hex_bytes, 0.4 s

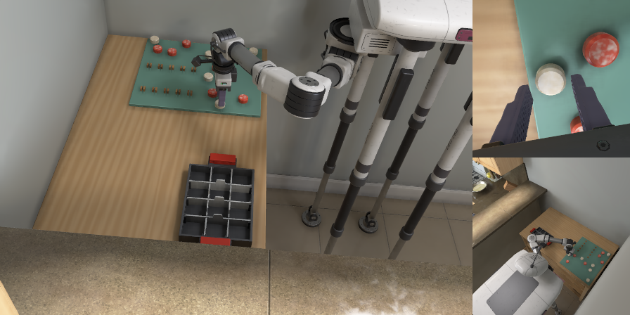R 34 1089 1265, 1 100 1, -9 -1 100, 42. Base. Camera 1140, 6 74 68, 100 -8 0

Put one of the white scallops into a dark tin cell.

80B7F385C8008008009E3800800800
